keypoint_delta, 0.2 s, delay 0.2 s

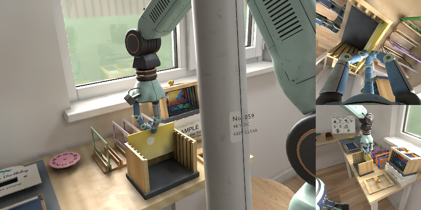R -39 316 696, 2 100 -3, -50 4 86, 0, tips 0 -9 146, 6 4 146, -5 4 146. Base. Camera 461, -2 33 94, 100 6 0

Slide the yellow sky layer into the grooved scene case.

R500512500502500496497500504t500498500i502501500m498501500 B500500500
